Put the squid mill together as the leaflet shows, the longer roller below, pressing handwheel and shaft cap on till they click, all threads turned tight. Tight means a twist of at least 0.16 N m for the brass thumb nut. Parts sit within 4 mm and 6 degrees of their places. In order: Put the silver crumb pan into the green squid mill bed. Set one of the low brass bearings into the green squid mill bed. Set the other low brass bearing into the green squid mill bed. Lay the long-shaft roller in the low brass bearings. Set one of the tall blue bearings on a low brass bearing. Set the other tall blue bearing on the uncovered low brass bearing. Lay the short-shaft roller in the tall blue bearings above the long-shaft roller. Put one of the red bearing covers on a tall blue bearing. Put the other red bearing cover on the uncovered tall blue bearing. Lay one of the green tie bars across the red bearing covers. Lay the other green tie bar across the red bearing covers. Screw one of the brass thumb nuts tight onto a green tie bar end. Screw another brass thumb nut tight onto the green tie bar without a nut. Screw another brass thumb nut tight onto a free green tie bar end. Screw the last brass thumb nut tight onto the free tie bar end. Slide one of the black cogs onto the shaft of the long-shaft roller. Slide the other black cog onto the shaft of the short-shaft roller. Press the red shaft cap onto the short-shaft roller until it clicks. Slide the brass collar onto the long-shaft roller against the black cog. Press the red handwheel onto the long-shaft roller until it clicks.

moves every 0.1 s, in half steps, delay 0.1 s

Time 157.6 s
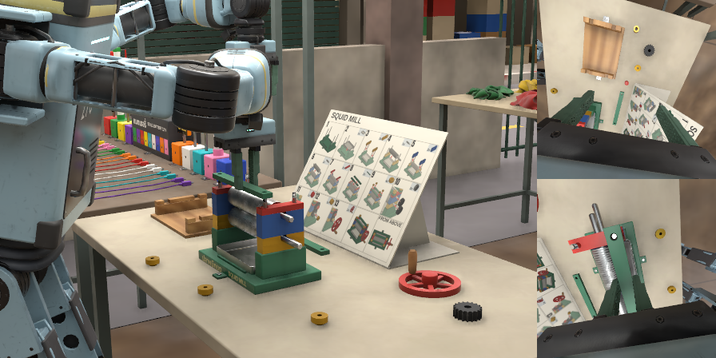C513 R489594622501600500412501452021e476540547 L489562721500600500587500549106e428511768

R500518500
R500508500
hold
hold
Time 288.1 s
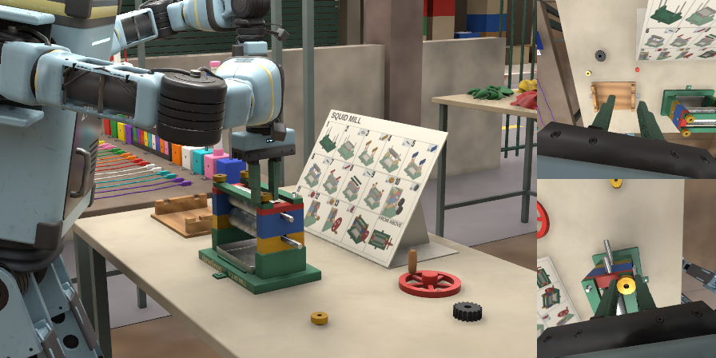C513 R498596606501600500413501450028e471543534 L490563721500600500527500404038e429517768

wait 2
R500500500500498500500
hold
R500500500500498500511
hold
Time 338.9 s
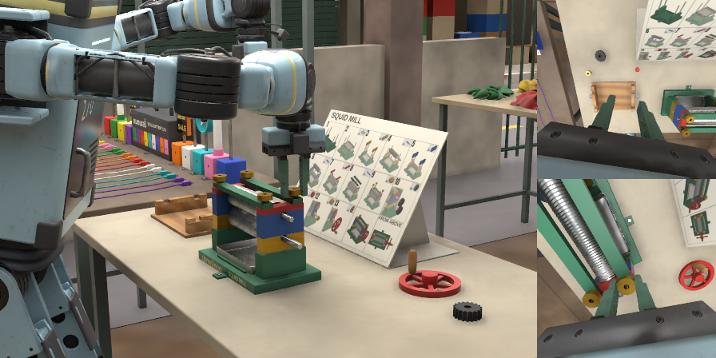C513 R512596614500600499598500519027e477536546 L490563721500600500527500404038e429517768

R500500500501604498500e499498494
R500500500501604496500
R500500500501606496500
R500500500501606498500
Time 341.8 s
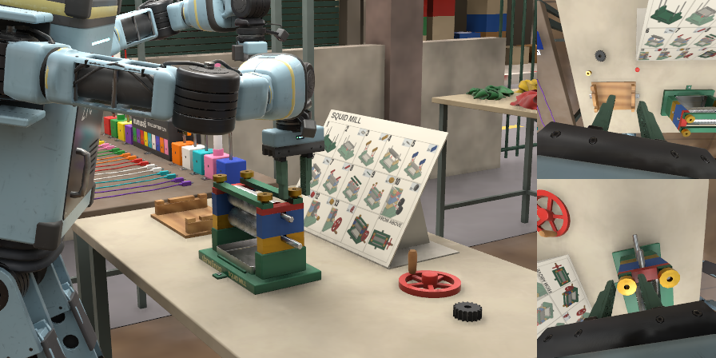C513 R512596614501600500419501441039e476540546 L490563721500600500527500404038e429517768

R500500500498394500500
R500498500498396500500
R500498500500396500500
R500500500500396500500
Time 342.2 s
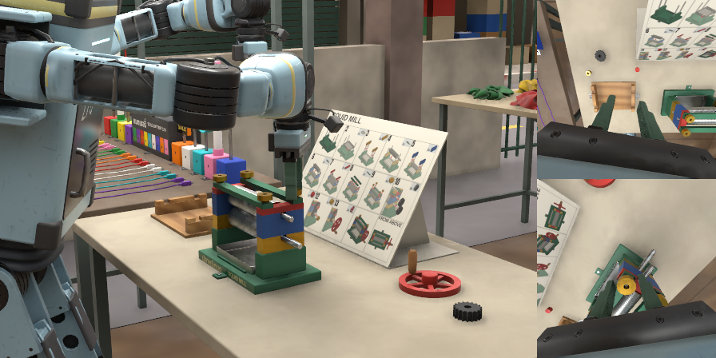C513 R512596614501600499485500401039e476539546 L490563721500600500527500404038e429517768

R500502500500396500500
R500500500500396500500e502486500
R500500500498394500500
R502500500498394500500
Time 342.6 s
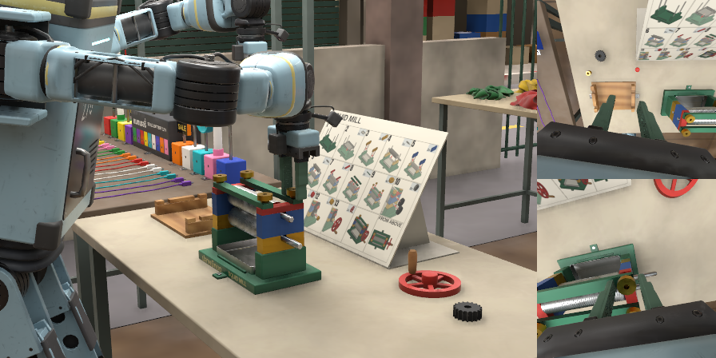C513 R512596614501600500559499419039e476537546 L490563721500600500527500404038e429517768

R500500500500396500500
R500498500500396500500
R500500498500396500500
R500500500498396500500
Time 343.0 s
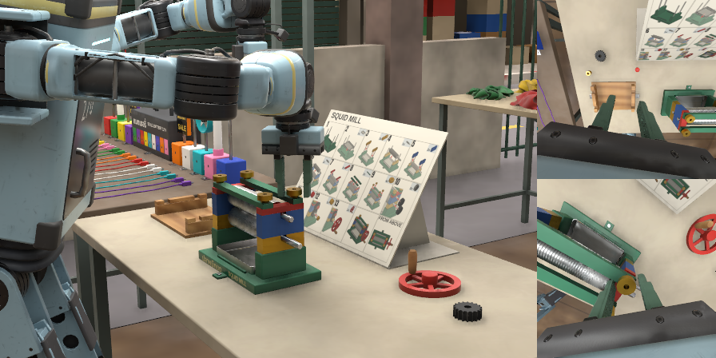C513 R512596614502600500599498485039e477536546 L490563721500600500527500404038e429517768

R500500500498396500500
R500500500500394500500
R500500500500394500500
R500500500498396500500
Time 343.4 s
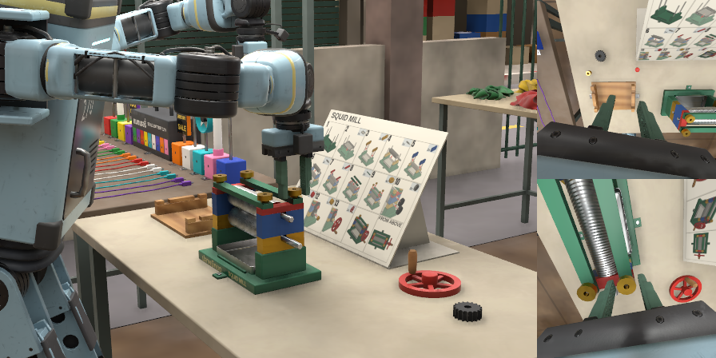C513 R512596614502600500581499559039e477535546 L490563721500600500527500404038e429517768

R500500500498396500500
R500500500500396500500
R500500500500418500500
R500500500500460500500
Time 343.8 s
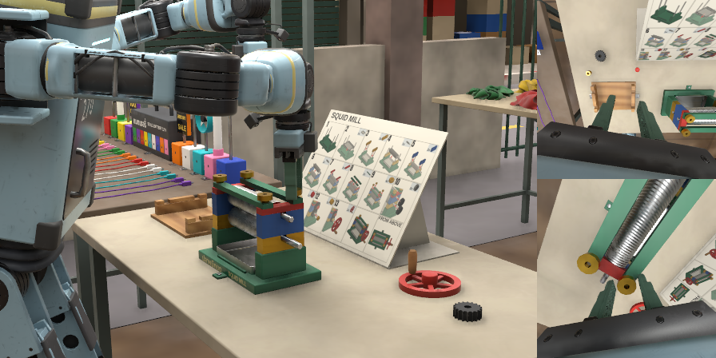C513 R512596614502600500515500599039e477535546 L490563721500600500527500404038e429517768

hold
hold
R500500500498500500461
hold
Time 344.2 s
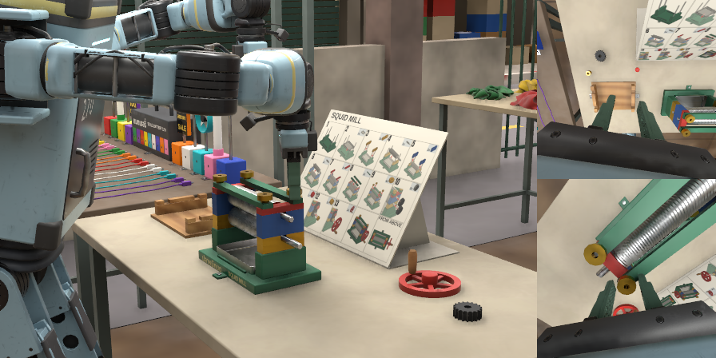C513 R512596614502600500498500600039e477534546 L490563721500600500527500404038e429517768

hold
hold
R500500500500526500500
R500500500502568500500
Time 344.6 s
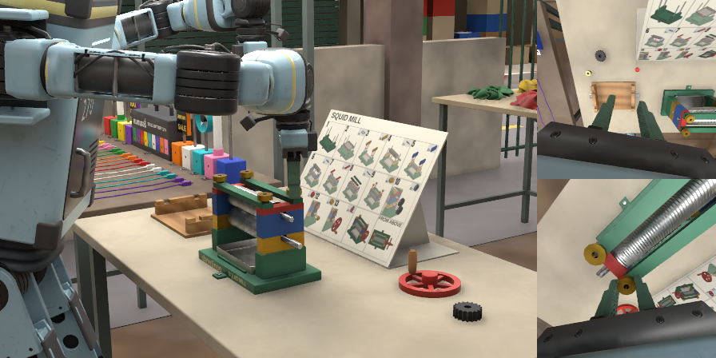C513 R512596614502600500497500600027e477534546 L490563721500600500527500404038e429517768

R500500500502596500500e500498500
R500500500502606500500
R500500500502608500500
R500500500502608500500
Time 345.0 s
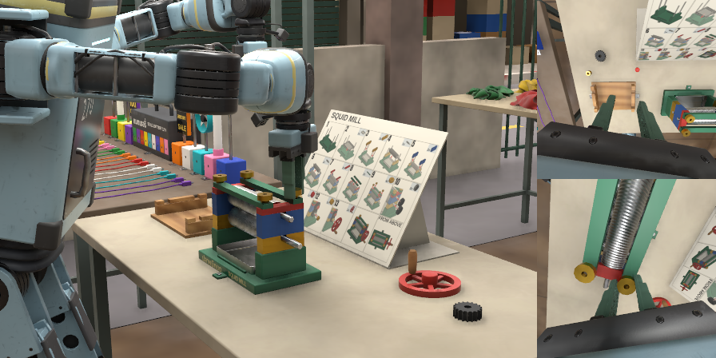C513 R512596614501600499557500582027e477534546 L490562721500600500527500404038e429517768

R500500500501608498500
R500500500501608498500
R500500500501608498500
R500500500501606498500
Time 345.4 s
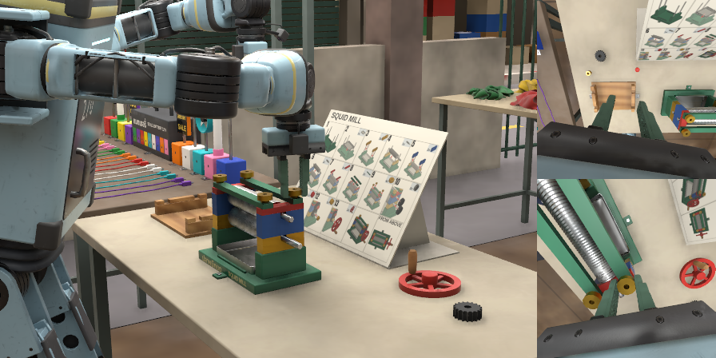C513 R512596614501600499599500516027e477536546 L490563721500600500527500404038e429517768

R500500500501606498500
R500500500501608498500
R500500500501608498500e499500496
R500500500501608498500
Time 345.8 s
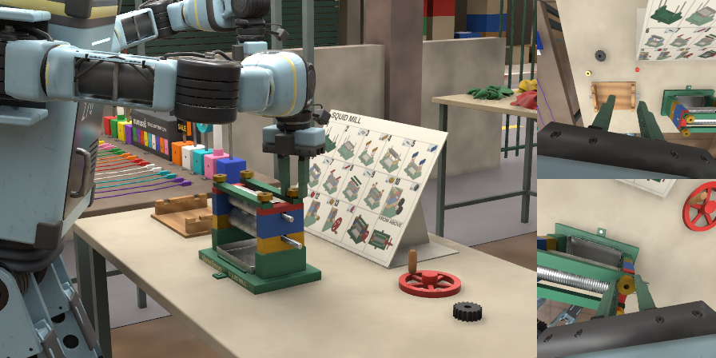C513 R512596614500600500580500440027e476537546 L490563721500600500527500404038e429517768

R500500500501608498500
R500500500500608498500
R500500500500608498500
R500500500500608498500
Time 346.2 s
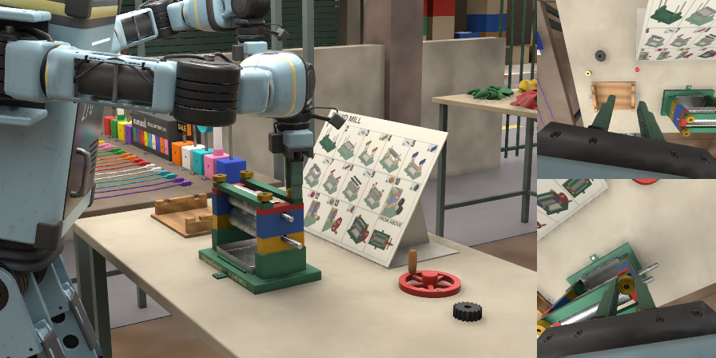C513 R512596614501600500512500401027e476538546 L490563721500600500527500404038e429517768

R500500500500592498500
R500500500500566498500
R500500500500548498500
R500500500500542500500
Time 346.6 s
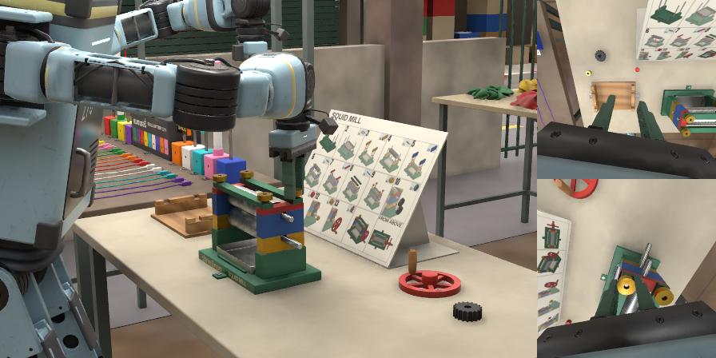C513 R512596614501600500448500414027e476540546 L490563721500600500527500404038e429517768

R500500500500536500500
R500500500500526500500
R500500500500492500500
hold
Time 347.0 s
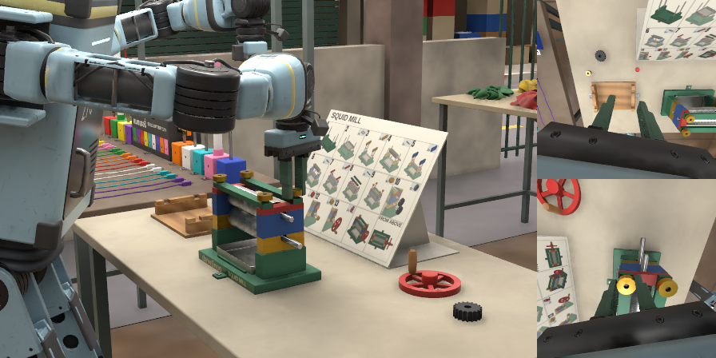C513 R512596614501600500431500428028e476540546 L489563721500600500527500404038e429517768

hold
hold
hold
R500500500500500500511
hold
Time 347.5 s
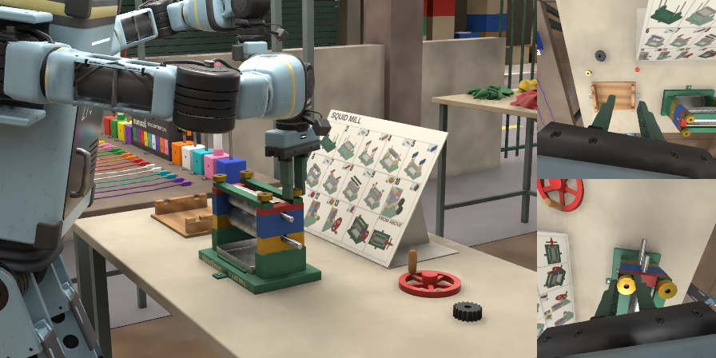C513 R512596614501600500435500424027e476540546 L490563721500600500527500404038e429517768

hold
hold
R500492500
R500476500
R502462500500494498500
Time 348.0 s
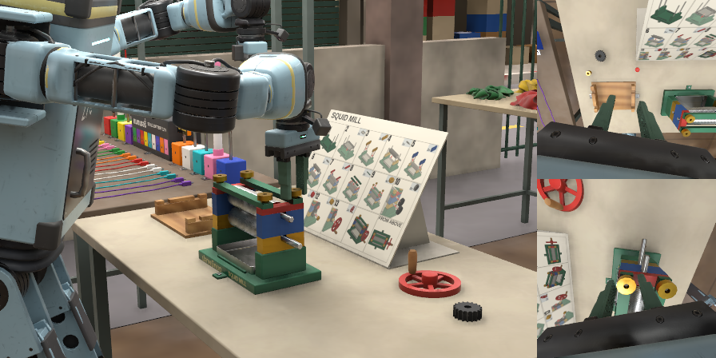C513 R511596614501600500435500424038e476540546 L490563721500600500527500404038e429517768

R504456501496482493500
R508458506495474489500
R514464515495468487500
R522474521496466484530
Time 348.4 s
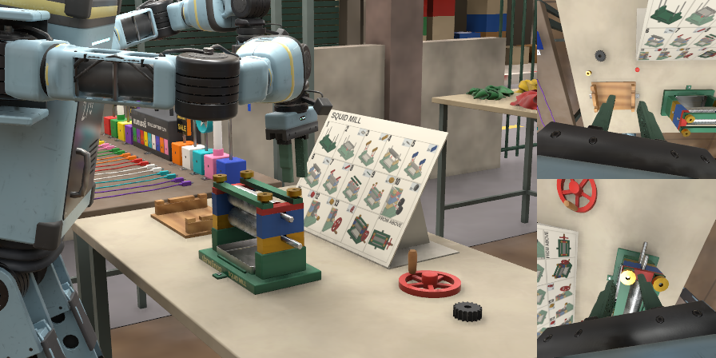C513 R512587614506600498444502417038e477535546 L490562721500600500527500404038e429517768

R525484525496466483500
R525492527496466483500
R526498531496464483500
R526506531498464482500
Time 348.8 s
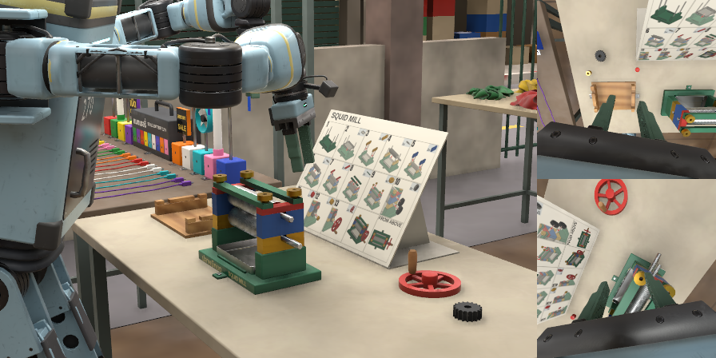C513 R517583620519598498468504405068e478532550 L490563721500600500527500404038e429517768

R526514531498466482500
R524522529498466482500
R521528526498466482500
R518532524500466484500
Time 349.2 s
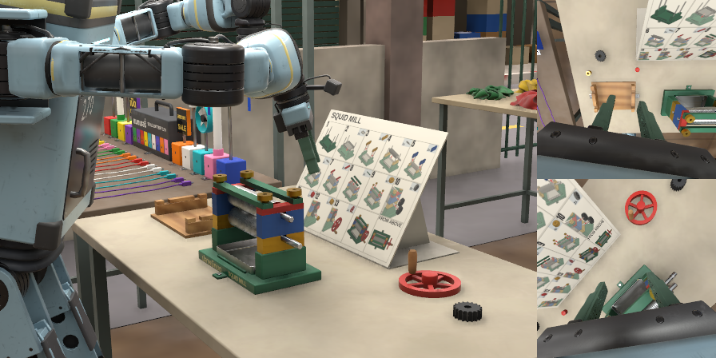C513 R523586626532595502495504400068e478532554 L490563721500600500527500404038e429517768

R518536522500466484500
R515538519500466484500
R513540518500466484500
R510534516501470485500
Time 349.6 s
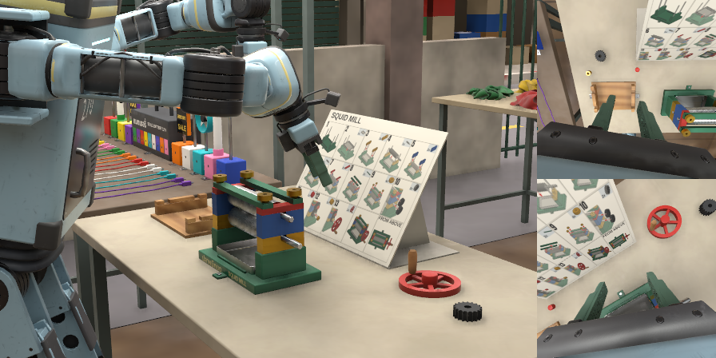C513 R527593631542590511521502402068e478537554 L490563721500600500527500404038e429517768

R507526511501478489500
R503514505501488494500
hold
R500502502500498500500
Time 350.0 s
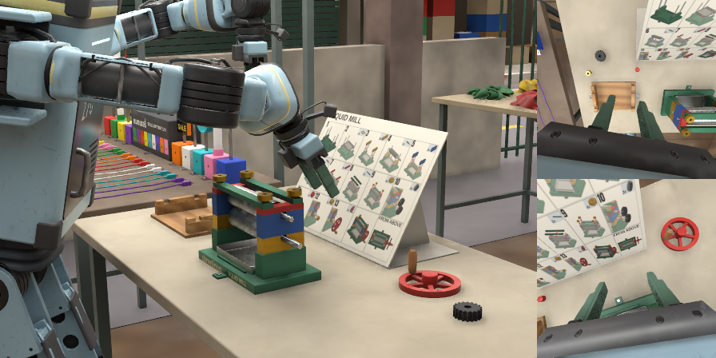C513 R529599633547587518537499407068e477540552 L490562721500600500527500404038e429517768

hold
hold
B500500502
B501500510
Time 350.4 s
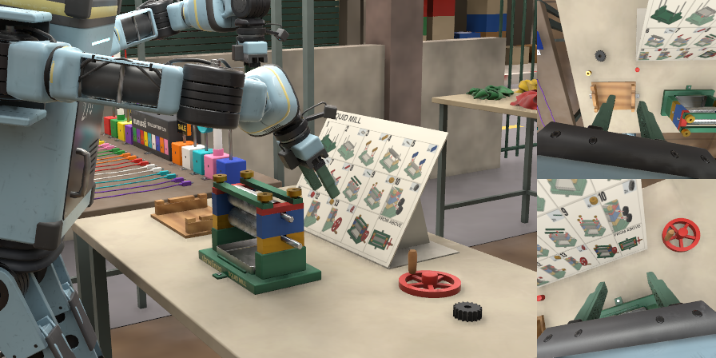C513 R529599634547587519538499408068e477540552 L490563721500600500527500404038e429517768

B502501521
B502502533
B503502544
R498500500 B504503554
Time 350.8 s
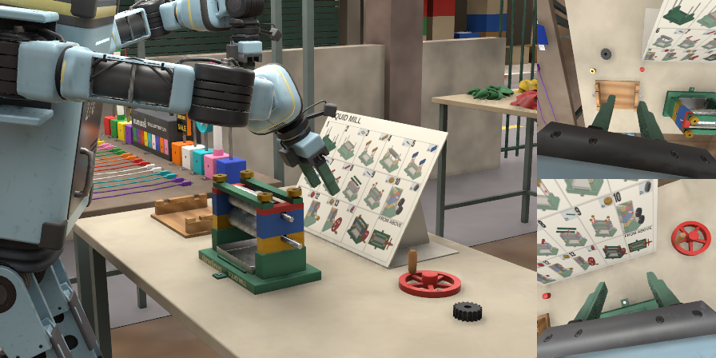C513 R529599642545587521543499410068e482540558 L485562727500600500533500405038e422517771

B504503562
B505504568
B505504573
B505504576
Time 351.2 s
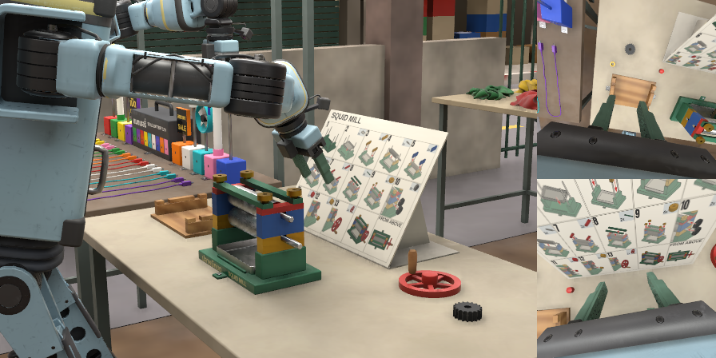C513 R526599668541587529559499419068e496540577 L467563744500600500549500413038e398517776

B505504578
B505504577
B505504574
B505503569
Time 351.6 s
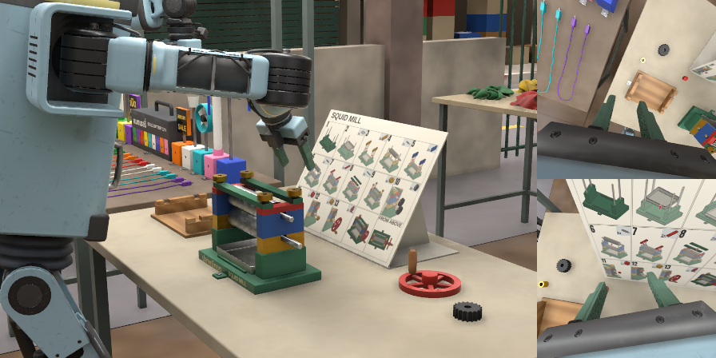C513 R516599701533587538576499435068e507540605 L441563761500600500568499427038e366517775

B504503562
B504503555
B503502546
B503501535
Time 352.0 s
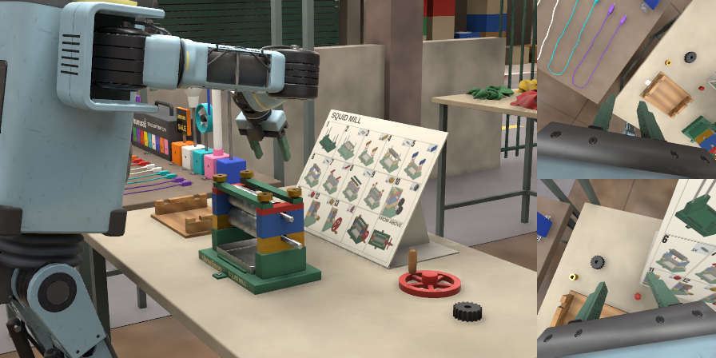C513 R502599725525587543587499451068e512540629 L417563769501600500581499441038e340517769

B502501524
B501501512
hold
hold
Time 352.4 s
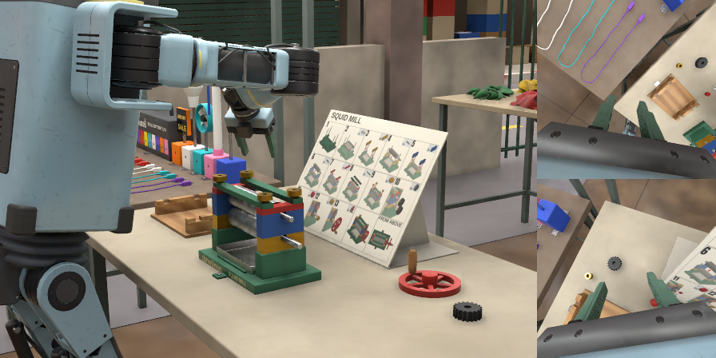C513 R495599734522587545591499458068e512540639 L406563772500600500585499448038e330517765

hold
hold
hold
R499502502
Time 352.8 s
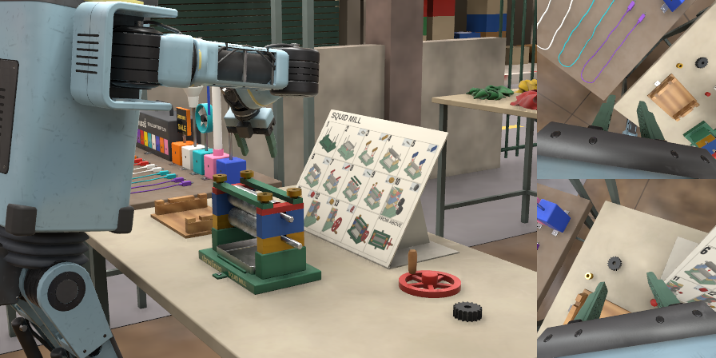C513 R495599734522587545591499458068e512540639 L407563772500600500585500448038e330517765

R499512511
R498528525
R495550545
R493568562
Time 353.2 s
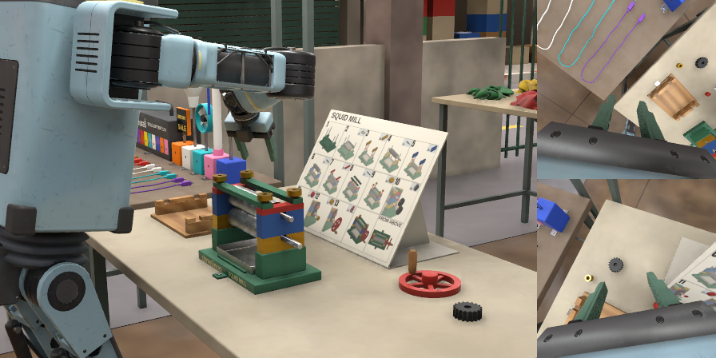C513 R495604738521587545591499458068e511542641 L407562771500600500585500448038e330517765

R492578570
R494574567
R494558551
R496538532502500500500
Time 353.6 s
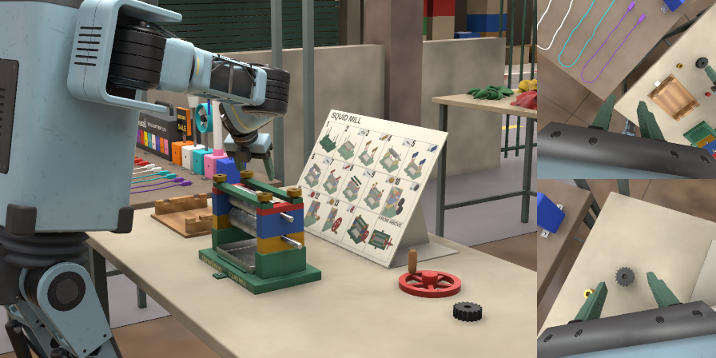C513 R493620752521587545591499458068e498551653 L406563772500600500585500448038e330517765

R499518515
hold
R500500500
hold
R500502500
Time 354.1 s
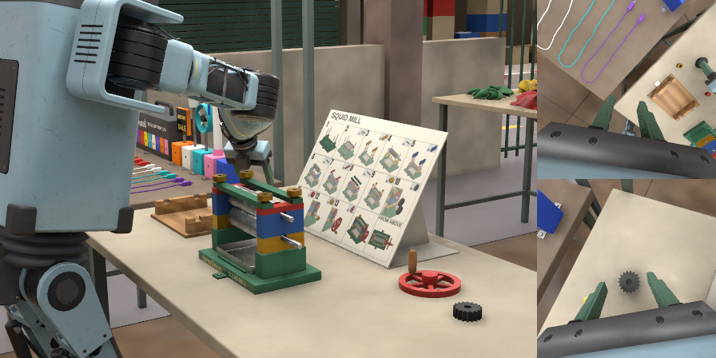C513 R493623754521587545591500458068e493554657 L407562772500600500585500448038e330517765

R502514501500500502500
R503530503
R501544504
R501552504
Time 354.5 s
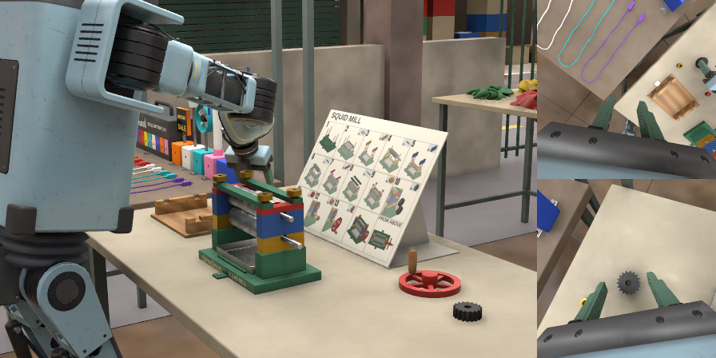C513 R493628755521587545591500458068e491556657 L407563772500600500585500448038e330517765

R500546502
R500536500
R500520500
hold
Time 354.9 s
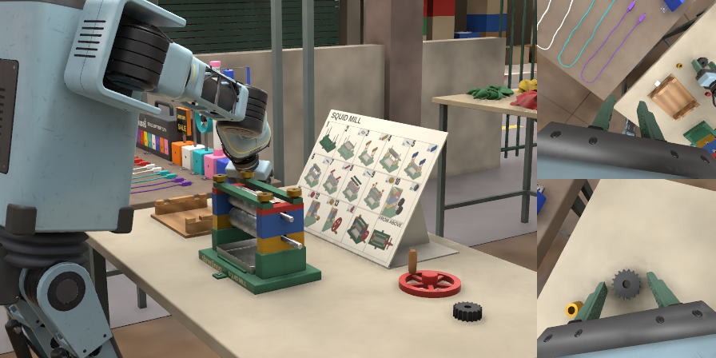C513 R493637755521587545591500458068e486561659 L406563772500600500585500448038e330517765

hold
R500498500500500500460
R500500500500500500460
R500500500500500500460
R500500500500500500460
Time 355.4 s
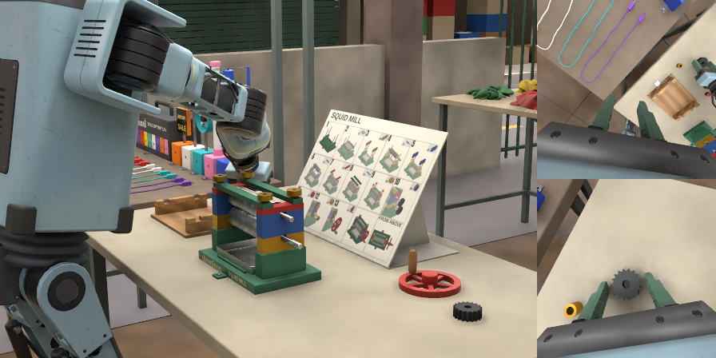C513 R493637755521587545591500458054e485562659 L406562772500600500585500448038e330517765

R500500500500500500460
R500500500500500500490
R500500500500500500490
R500500500500500500490
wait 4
R500482500500502500500
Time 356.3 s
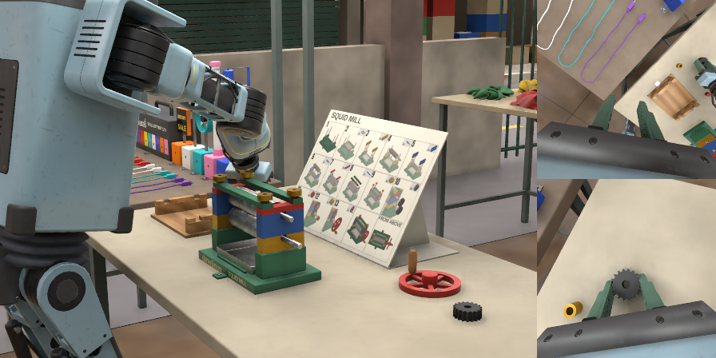C513 R493637755521587545591500458042e485562659 L406563772500600500585500448038e330517765

R503464495498506500500
R510442475493516504500
R517430451489526507500
R526428430486532510500e567452463
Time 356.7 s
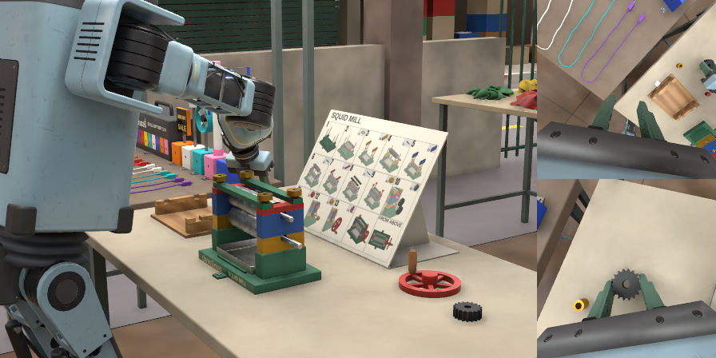C513 R494628752523588541587500450042e490558657 L406563772500600500585500448038e330517765

R528438413484534512500e567456455
R528448405484534512500e563466447
R527454403485532514500e556472443
R526458403485532516500
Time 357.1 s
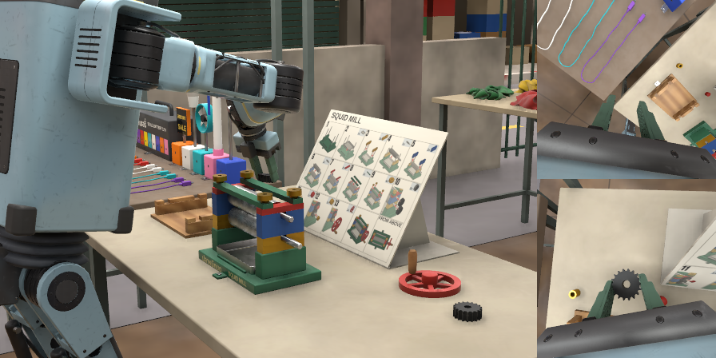C513 R500615733524594526572501431042e504549647 L407563772500600500585500448038e330517765

R524460404485532516500
R523464402483532516500
R522464404484532518500
R520464405484532520500
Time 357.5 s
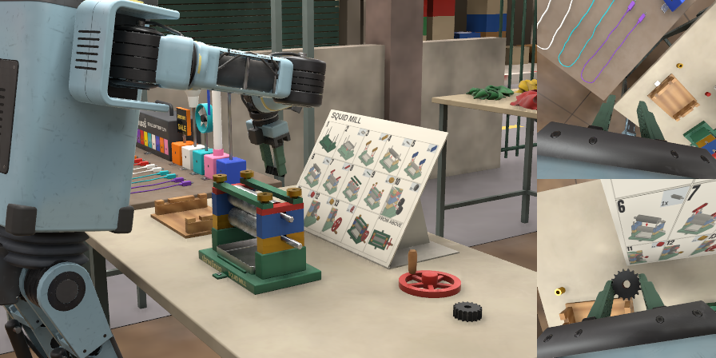C513 R505606712517598512554501416042e515544634 L406563772500600500585500448038e330517765

R518466405486532520500
R518466405486530520500
R516468407487530522500
R515468410487530522500
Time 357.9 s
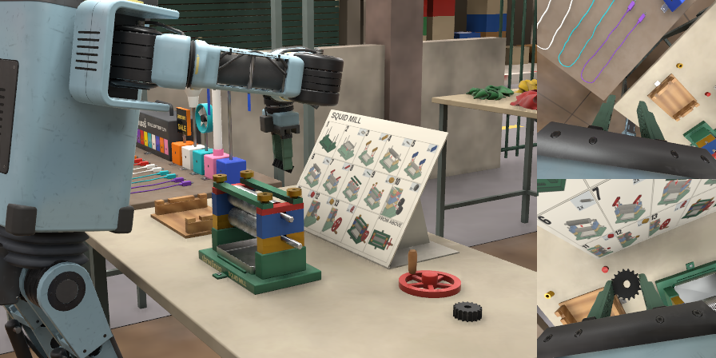C513 R509598692503600500533499406042e522542619 L406563772500600500585500448038e330517765

R513470410487530522500
R513470410489530523500e513484420
R513470410489530523500
R511472411489530523500
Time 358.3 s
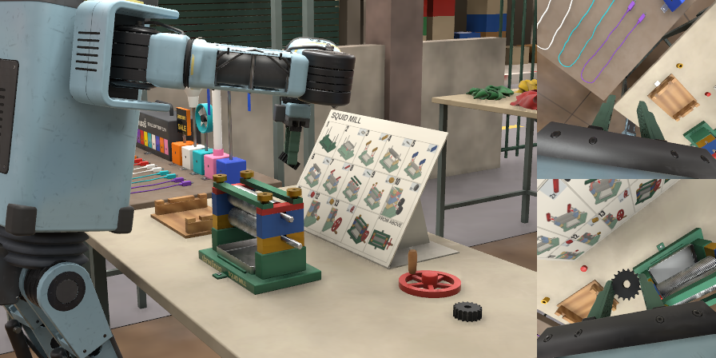C513 R512592673486599494511495401042e525539602 L406563772500600500585500448038e330517765

R510472413491530523500
R508474416492530525500
R508476416494528524500
R509478418494528524500
